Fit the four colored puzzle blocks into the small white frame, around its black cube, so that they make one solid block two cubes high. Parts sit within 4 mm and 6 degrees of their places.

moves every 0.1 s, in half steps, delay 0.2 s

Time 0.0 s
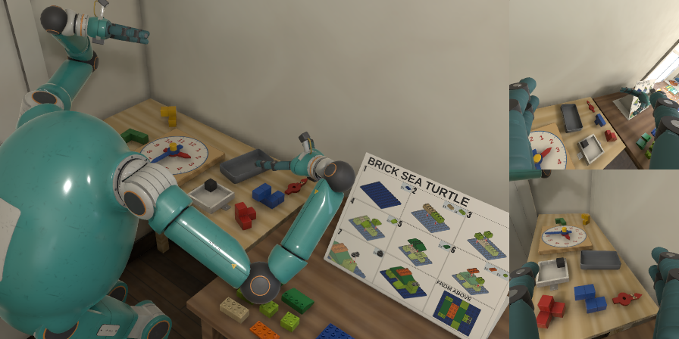C535 R521695544450527582583487554126t500425646i512574647m488574647e505726459 L425641605597523508517460410126t500575645i512426647m488426647e364680653

hold
B499498496
B496494487
B493488475
B489481462
B486476452
B483472443
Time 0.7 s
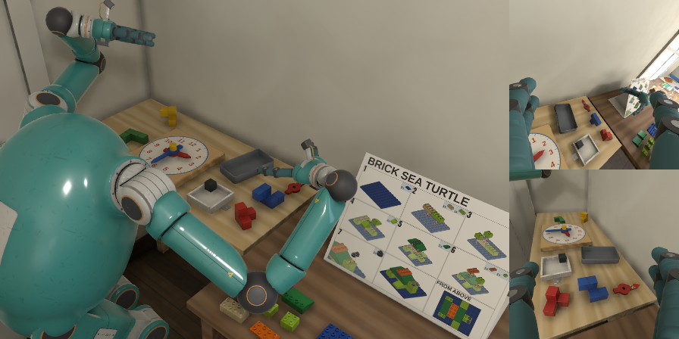C535 R522695536453527584585487551126t500425646i512574647m488574647e504726451 L429641601597523504513460409126t500575645i512426647m488426647e370680651

B480470436
B479468432
B479467431
B479467432
B480469434
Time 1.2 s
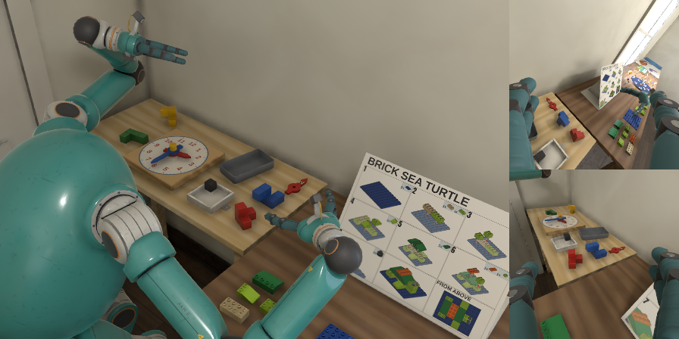C535 R528695481476527593595487528126t500425646i512574647m488574647e491726409 L453641567595523480491460409126t500575645i512426647m488426647e404680633

B482471439
B485475448
B487480458
B491485468
B495491480
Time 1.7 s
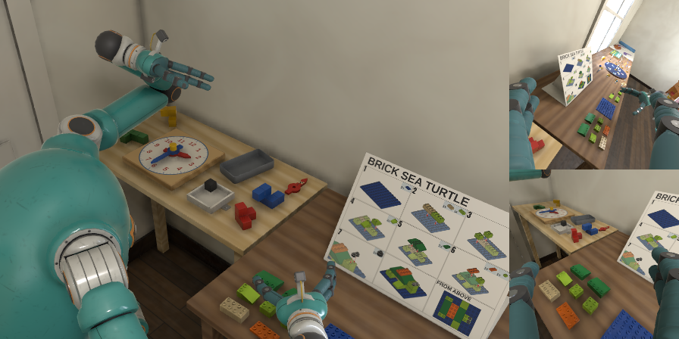C535 R520695430498527596599487506126t500425646i512574647m488574647e467726368 L467641532588523459470460413126t500575645i512426647m488426647e436680606

hold
hold
hold
hold
hold
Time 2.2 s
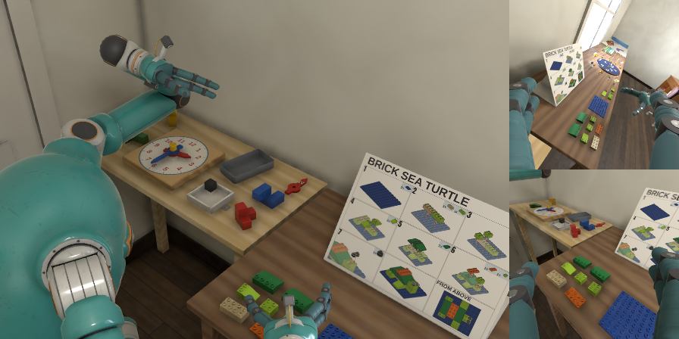C535 R517695421502527596599487501126t500425646i512574647m488574647e458726358 L469641525586523455466460415126t500575645i512426647m488426647e444680598

hold
hold
L516510501t500495500i500505500m500505500e485512511
L534520500500496502500t500488500i500512500m500512500e477516517
L550532501498486506500t500488500i500512500m500512500e487512511
L560536499496478508500t500490500i500511500m500511500e502500498
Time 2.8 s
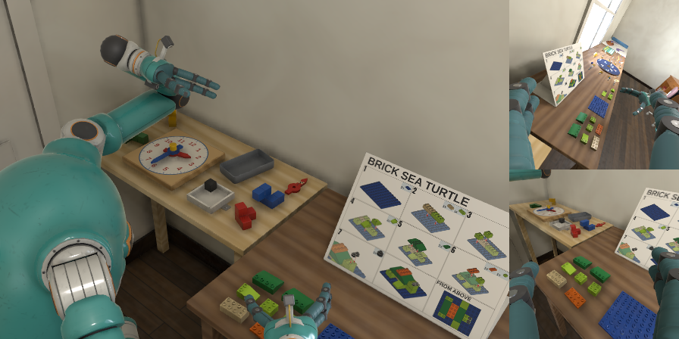C535 R517695421502527596599487501126t500425646i512574647m488574647e459726358 L470642524586523455466460415126t500574646i512427647m488427647e442681599

L558534497497470510500t500493500i500511500m500511500e510478493
L550530497497466512500t500494500i500511500m500511500e504450494
L546526497497466514500t500495500i500511500m500511500e507442490
L546528497497466514500t500494500i500511500m500511500e513440483
L546530495495466514500t500493500i500511500m500511500e513438477
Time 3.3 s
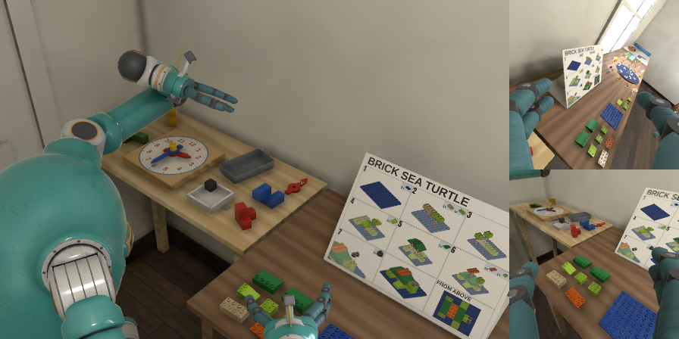C535 R517695421502527596599487501126t500425646i512574647m488574647e459726358 L484650524591528471485457411099t500560646i512444647m488444647e442677599

L544530497495466514500t500492500i500511500m500511500e516442471
L542532498497466514500t500491500i500512500m500512500e520446467
L542534498497466514500t500491500i500512500m500512500e522448461
L540538498497464514500t500491500i500505500m500505500e524452459
L538540498497466514500t500492500i500505500m500505500e524458457
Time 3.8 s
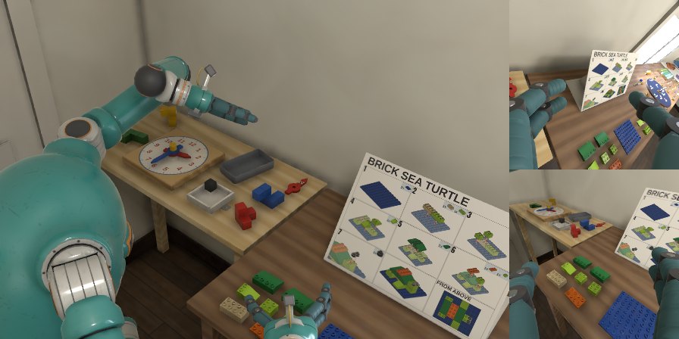C535 R517695421502527596599487501126t500425646i512574647m488574647e459726358 L496658524591540500520454414073t500550646i512460647m488460647e446662592

L534542498495466514500t500489500e522462457
L528546498495466514500t500498499i500503499m500503499e520466459
L520548499497466514500t500488497i500511497m500511497e519468455
L510550499497466514500t500498500i500501500m500501500e517470455
L498550500495466514500t500488498i500507499m500507499e513470455
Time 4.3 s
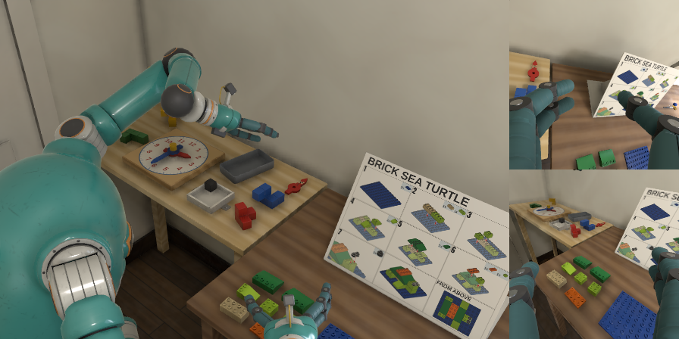C535 R517695421502527596599487501126t500425646i512574647m488574647e459726358 L507671525579554530556457430049t500536646i512469647m488469647e452650581

L488550501495466514500t500500501i500495501m500495501e510470459
L476546501495468514500e504468462
L468540500495468514500e502468462
L466538500497466516500e500468462
L464536502497466516500e498470462
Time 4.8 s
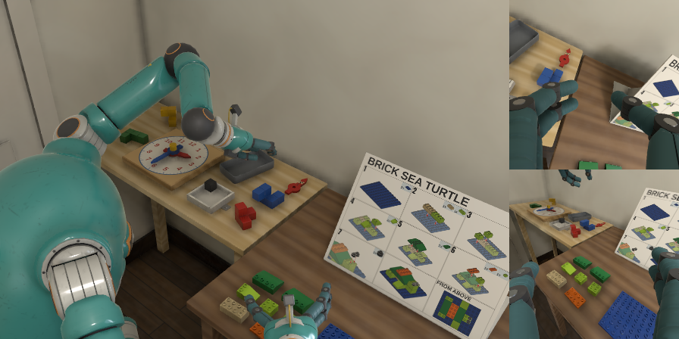C535 R517695421502527596599487501126t500425646i512574647m488574647e459726358 L505684525558564551581464454040t500529645i512472646m488472646e455642569

L464536502495466514500e498474466
L466538502495466514500e502484470
L470542504495466514500e504490472
L474544505495466514500e509500477
L480546505495466514500e519518485
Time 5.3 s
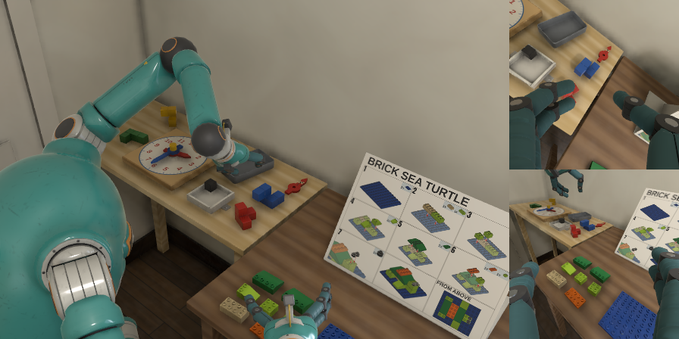C535 R517695421502527596599487501126t500425646i512574647m488574647e459726358 L495695526529572563596475484044t500531645i512470646m488470646e455635559

L490552507497466514500e525530487
L507552510497466516500e523526481
L521550511495466514500e523526477
L527550510495466514500e525532479
L527554512497468514500e525534475
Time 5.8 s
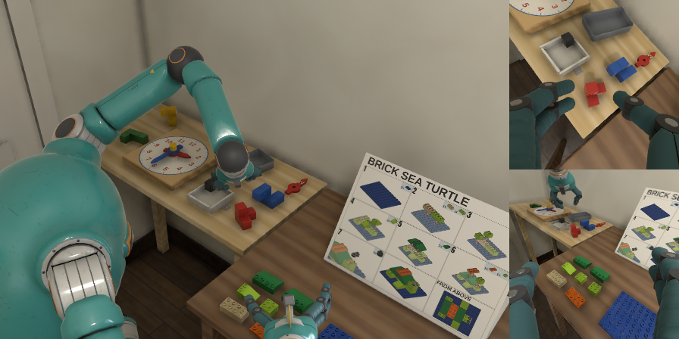C535 R517695421502527596599487501126t500425646i512574647m488574647e459726358 L490708528498576565598488517044t500531645i512470646m488470646e460639554

L523560515497474510500e523538483
L515562515498482506500e520542495
L507550512
L500536508500498500500
L498520504
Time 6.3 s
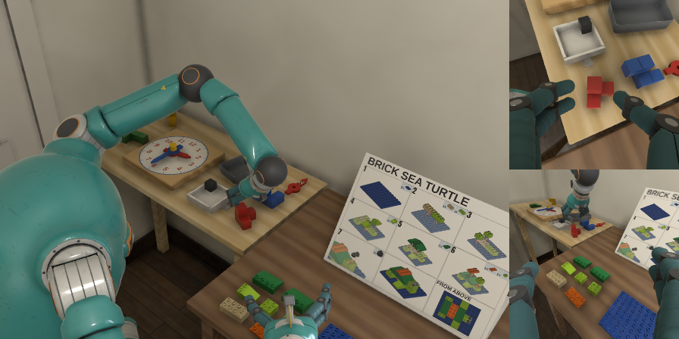C535 R517695421502527596599487501126t500425646i512574647m488574647e459726358 L496723532472576558590500543044t500531645i512470646m488470646e466649549

hold
hold
hold
L496510508
L493522514
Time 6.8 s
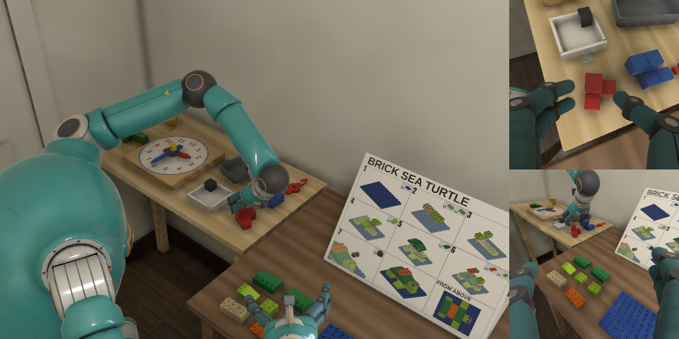C535 R517695421502527596599487501126t500425646i512574647m488574647e459726358 L496729533472576558590500544044t500531645i512470646m488470646e467652549

L489532519498500502500
L489534521
L491530519
L493526514t500496500i500504500m500504500
L493522510t500488500i500511500m500511500
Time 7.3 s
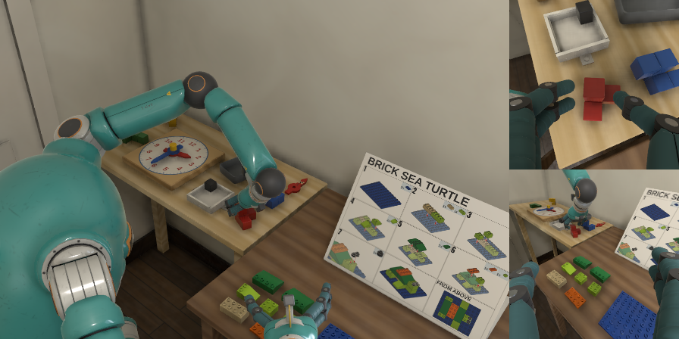C535 R517695421502527596599487501126t500425646i512574647m488574647e459726358 L494735537471577557590501544044t500531645i512470646m488470646e467654553

L494518508i500511500m500511500
L498510506t500492500i500508500m500508500
Lt500492498i500506499m500506499
Lt500482492i500513495m500513495
Lt500472486i500521492m500521492
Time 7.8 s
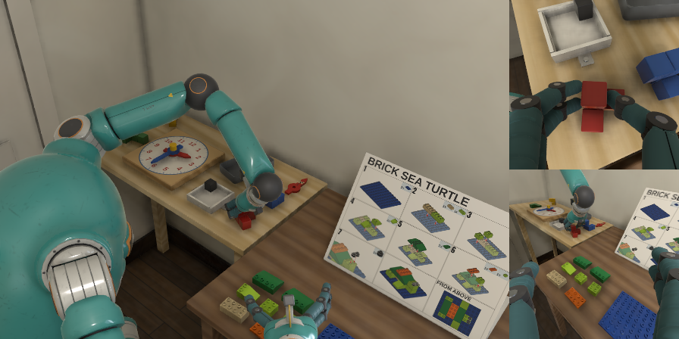C535 R517695421502527596599487501126t500425646i512574647m488574647e459726358 L492740539471577557590501544025t500521646i512479647m488479647e468657555

Lt500472485i500522491m500522491
Lt500472486i500523491m500523491
L500498500
L500486500
L500470500500502500500
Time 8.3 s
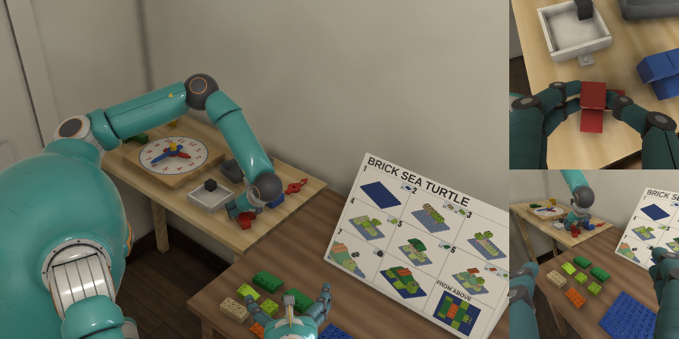C535 R517695421502527596599487501126t500425646i512574647m488574647e459726358 L492740539471577557590501544021t500518644i512480646m488480646e468657555

L498450500500504500500
L496434502500510500500
L494434504500522500500
L492442508502532500500
L492452508502536500500e473454512
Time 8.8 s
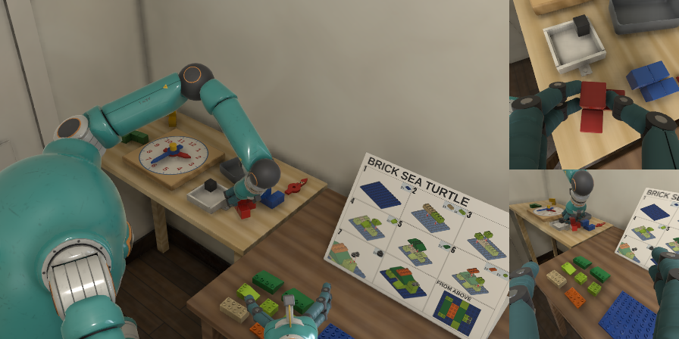C535 R517695421502527596599487501126t500425646i512574647m488574647e459726358 L492728540475577559592501538021t500518644i512480646m488480646e465651557

L494458508500536500500
L496462508500536502500
L497466510500536502500
L503468514500536500500
L511468515502538500500
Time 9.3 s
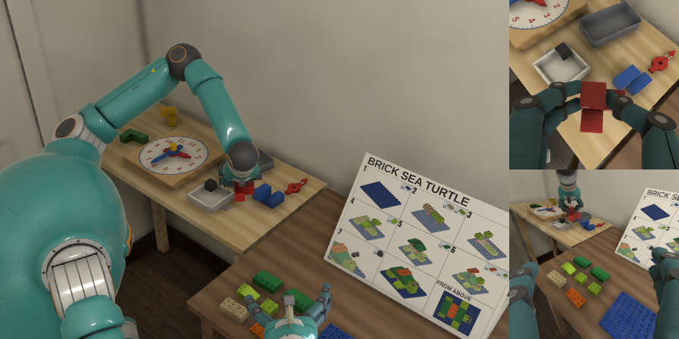C535 R517695421502527596599487501126t500425646i512574647m488574647e459726358 L491716542496577564600501505021t500518644i512480646m488480646e457639561

L519474517502538500500
L523480517500536500500
L527484518500536500500
L529488518500536500500
L529492518500536500500e476496529
